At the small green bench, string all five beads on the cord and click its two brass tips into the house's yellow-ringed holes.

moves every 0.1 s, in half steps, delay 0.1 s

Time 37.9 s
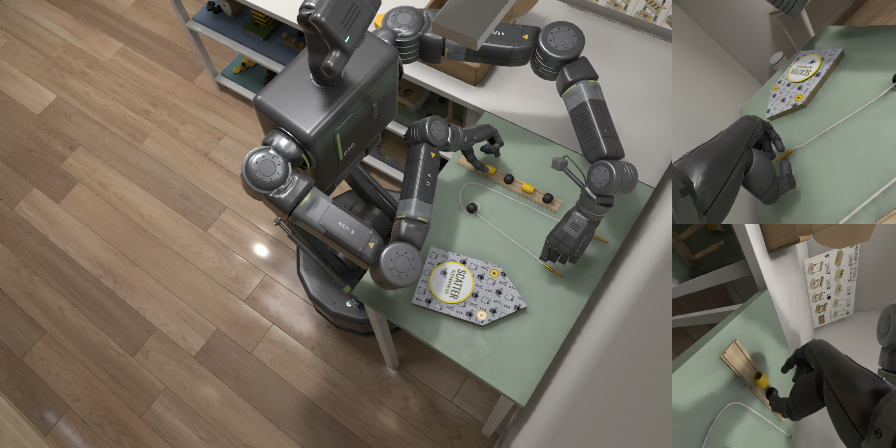C562 R543807440548579463561500579022t515521624i515573625m506543574r490540566l479539559e483780365 L571810381500600500571500571005t517468607i518438608m506457574r490459566l479461559e576751470

hold
hold
hold
hold
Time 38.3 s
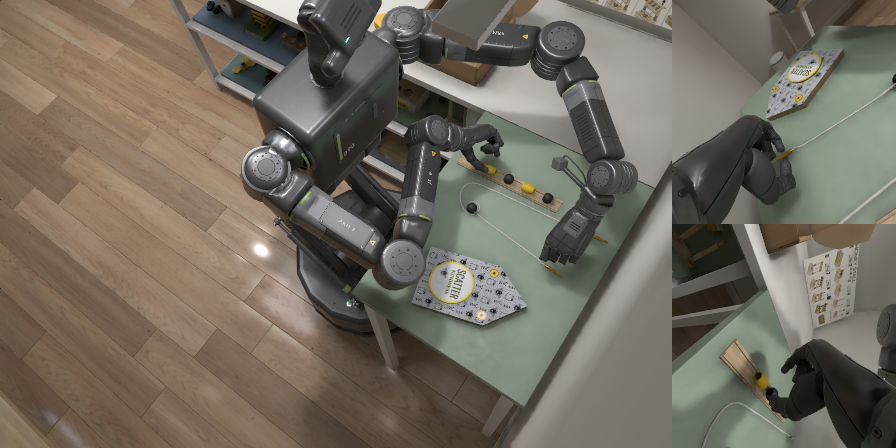C562 R543807441548579463561500579022t515521624i515573625m506543574r490540566l479539559e484775364 L571810381500600500571500571005t517468607i518438608m506457574r490459566l479461559e576751470

R497512499e490522503 L489506497500504500500
R497526499500498500500e479544507 L482518491500510500500
R497536499e472560511 L473530487502516499500
R497534499e471558513 L470536486502520499500
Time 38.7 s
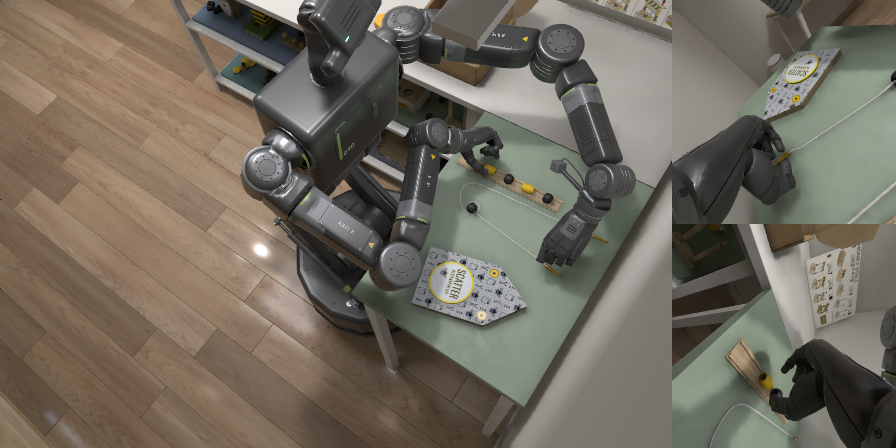C562 R543810441548579463561500580022t515521624i515573625m506543574r490540566l479539559e483779364 L569813380500600500573501568005t517468607i518438608m506457574r490459566l479461559e576752469

R497530499e479542511 L473540487500518500500
R498524501 L479538491499512498500
R498514501 L486532496499508498500
L492522498
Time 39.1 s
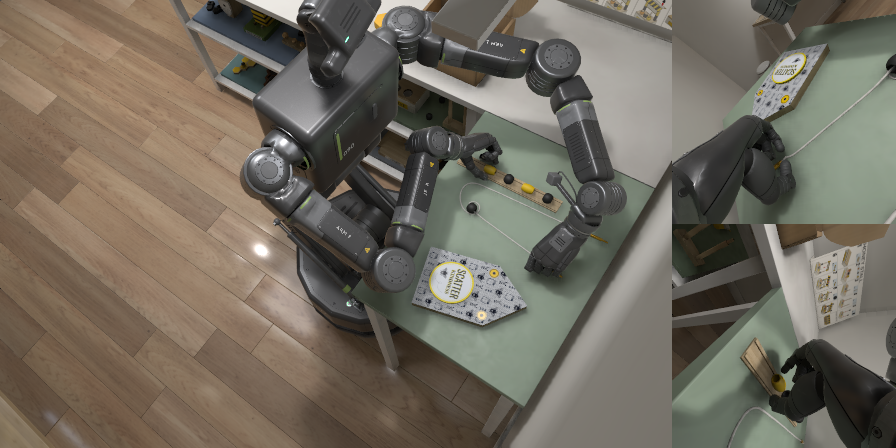C562 R543816440548579463560500580022t515521624i515573625m506543574r490540566l479539559e478788366 L565820378500600500580500560005t517468607i518438608m506457574r490459566l479461559e574756464

L495512498
hold
Li500499501
hold
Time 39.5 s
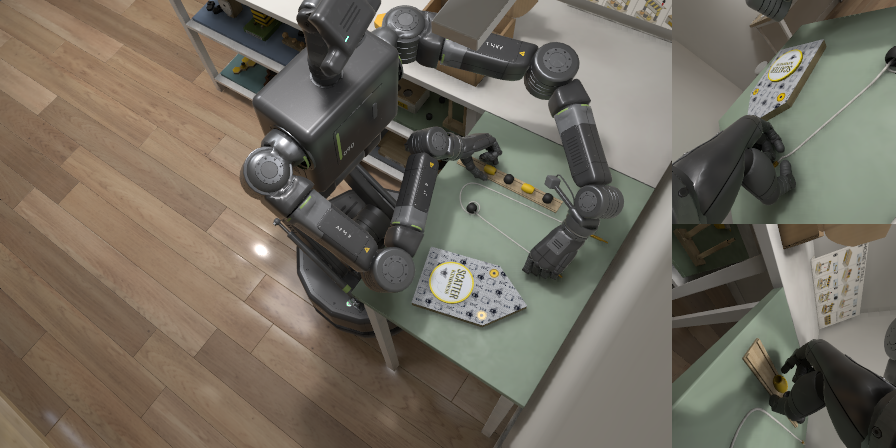C562 R543816441549579463560500580022t515521624i515573625m506543574r490540566l479539559e478788366 L564822377500600500581500559005t517468606i518439607m506457574r490459566l479461559e573758463

hold
Rt500505500i500496500 Lt500495500i500504501
hold
Rt500505500i500496500 L498502501i500504501
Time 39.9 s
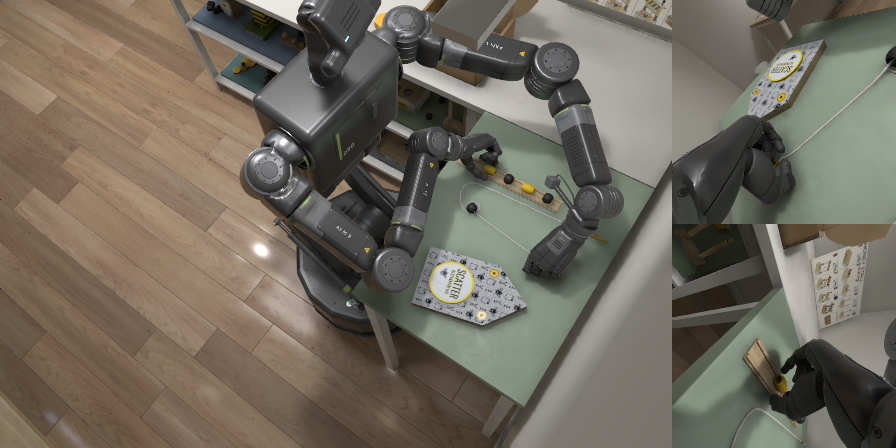C562 R543816441548579463560500580019t515523624i515571625m506543574r490540566l479539559e478788366 L564822377500600500581500559002t517465606i518441607m506457574r490459566l479461559e573758463

Rt500504500i500496500 Li500504500
Rt499504500i499496500 Lt500499500i500504500
Rt499504500i499496500 Lt500499500i500504500
Rt500504500i500496500 Lt500498500i500504501
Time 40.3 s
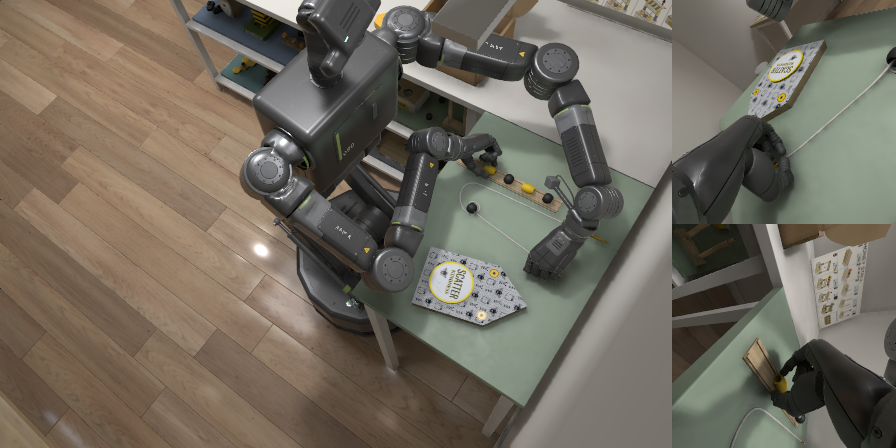C562 R543816441548579463560500580011t515528624i515567625m506543574r490540566l479539559e478788366 L564822377500600500581500559000t517462606i519445607m506457574r490459566l479461559e573758462

Rt500504500i500495500 Lt500497500i500504500
Rt500505500i500495500 Lt500496500i500504500
Rt500502499i500497499 Lt500496500i501504500
Rt501506498i501494498m500500498r500500498l500500499 Lt500495500
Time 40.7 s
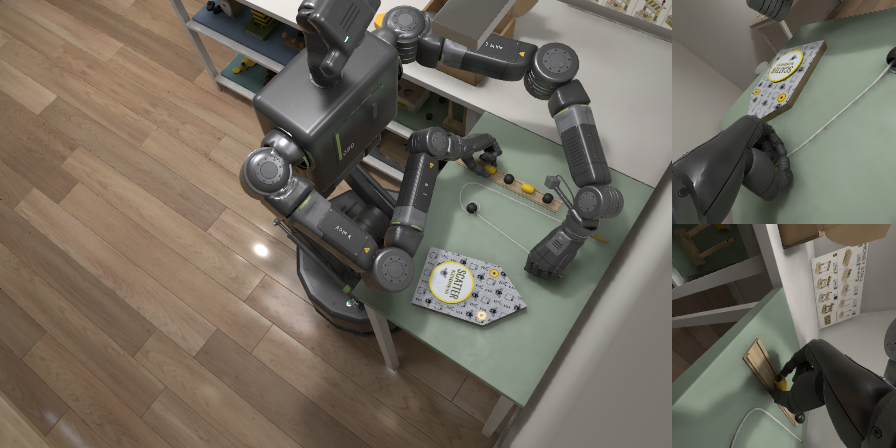C562 R543816441549579463560500580008t515531625i515564626m506543574r490540566l479539559e478788366 L564822377500600500581500559000t518460607i519448608m506457574r490459566l479461559e573758462

Rt501509497i501492497m500500497r500500497l501500497 Lt500499499i500501500
Rm500500497 Lt500496497i500503498m500500499r500500499
Ri501492498m500500497r500500497l501501497 Lt501494496i501506496m500500497r500500497l500500497
R498490496503502501500m500500497r500500497l501501497 L501498502l501500497
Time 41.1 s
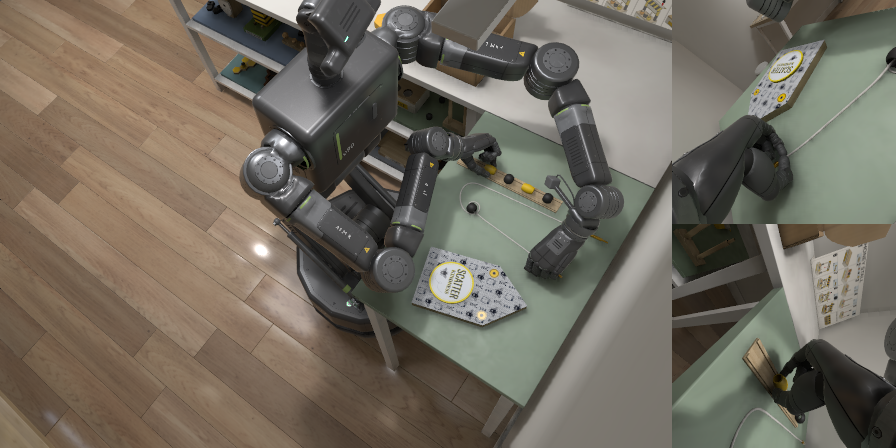C562 R543816441549579463560500580007t515532624i515563625m506544571r490540563l479539557e478788366 L564822377500600500581500559000t518460607i519448608m506457574r490459565l479461559e573758463

R496474493511506503500m500500497 L503488501m500500497r500500497
R497458481522512507500m500500497r500500497l500500498 L505474497499500498500t500494497m500500497r500500497l501499498
R496448466531518511500 L508460494494498494500m500500497l500500498
R495446444539522513500m500500497r500501497l500500498 L511452492488496490500m500500497r500500497l500500498
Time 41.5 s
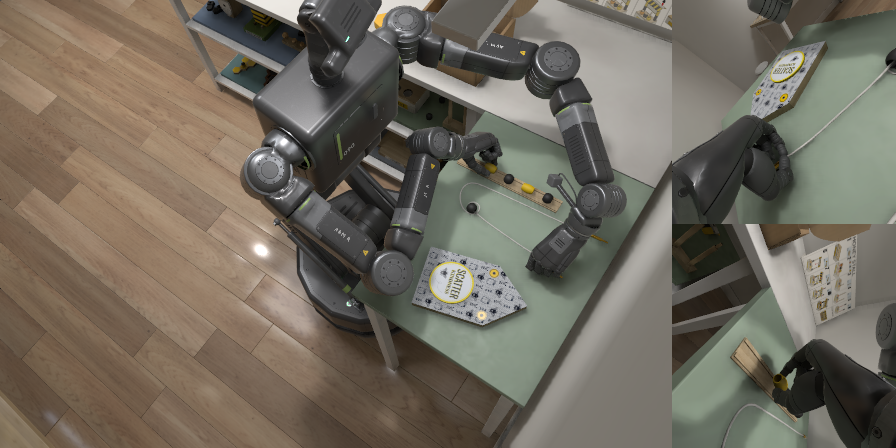C562 R543810438543585470566493575007t515532624i515563625m506544567r490540559l479540554e476788363 L566819377502600499581500559000t518460607i520448608m507457569r490460561l479460555e574756463

R497452422545526517500 L518450491483494484500m500500497r500500497l500500498
R499462403548528518500m500500497l500501498 L526450489475494479500m500500497l500499498e514472535
R500472394549528519500r499501499 L527454486472494477500m500500497r500499497l500499498e513472541
R501480386548528518500 L525458487468492474500m500500497l500499498
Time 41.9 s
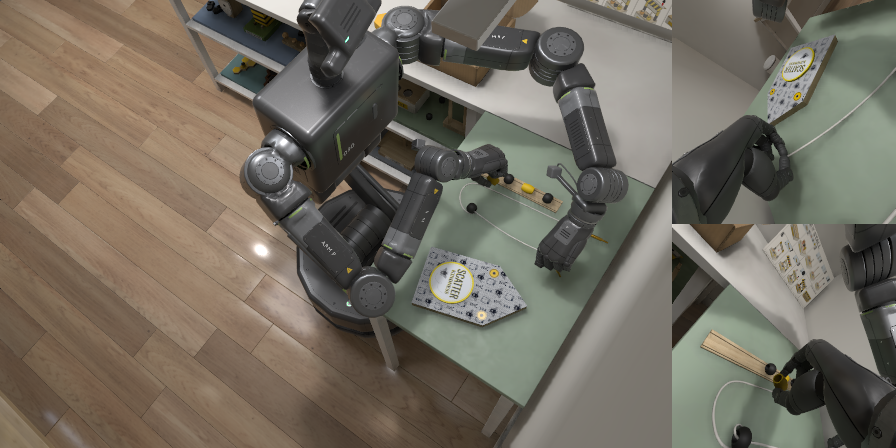C562 R542804424530595489578482561007t515532624i515563625m506544564r490541557l479540552e468789355 L570811374512598487578499562000t518460607i520448608m507457566r490460559l479460553e575752468

R503486381550530517500m500501499r499501499l500501499 L523456488467490472500m500499498
R508492378550530517500 L519456490468492474500m500499498r500499499l500499499
R513496375551528518500 L516460492472492477500m500499499
R523502372549528519500 L511466494475494479500m500499499r499499499
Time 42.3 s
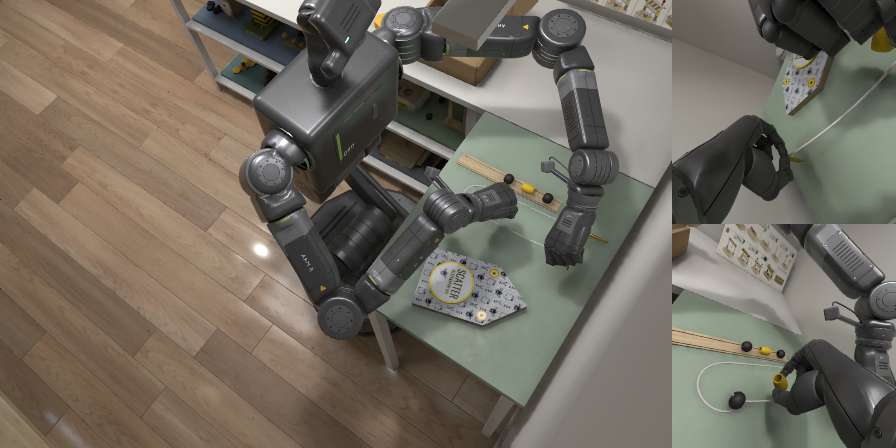C562 R543801402519597516590476537007t515532624i515563625m506545563r490542556l478542551e453790346 L575803371530590468575499567000t518460607i520448608m507456563r490458557l478458551e578748476

R531510370548528518500 L506470494479494482500r499499499
R539518368548530518500 L505476497483496484500
R548524368550528517500 L503482496487496489500
R559530385550528517500 L504486498492498493500r500499500e500490504
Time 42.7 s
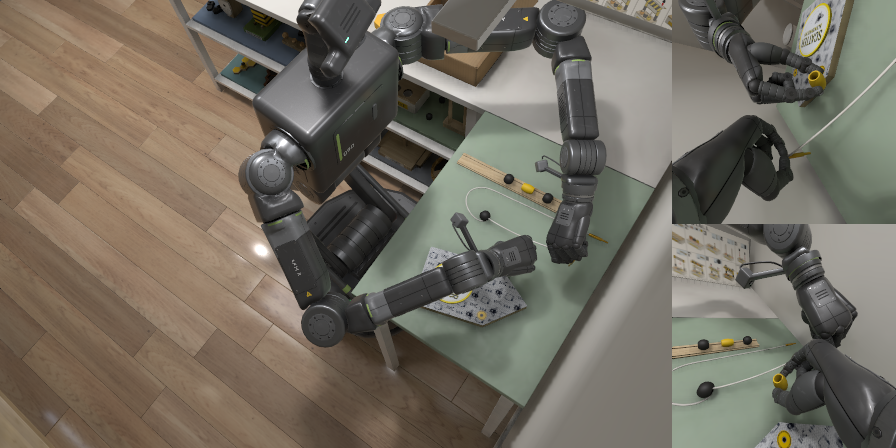C562 R551804375513587548598480509007t515532624i515563625m506545563r490542556l478542551e446790342 L578797370542580457572500570000t518460607i520448608m506455563r490458556l478458551e578746482

R573536407548528518500
R584540444545528517500
R588540483542526516500
R581536511534522513500
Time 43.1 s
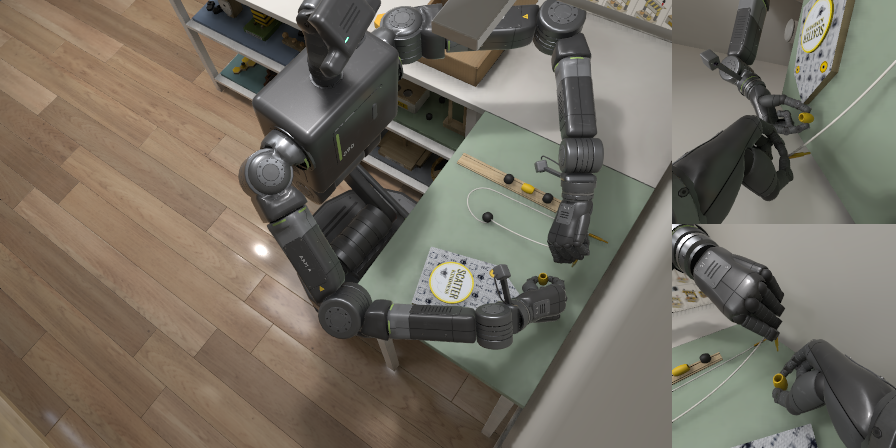C562 R564810363514572568599491489007t515532624i515563625m506545563r490542556l478542551e455789346 L578796369543579456571500570000t518460607i520448608m506455563r490457556l478458551e578745482

R566526526525516509500
R543516525514510506500
R519506515506506503500
hold
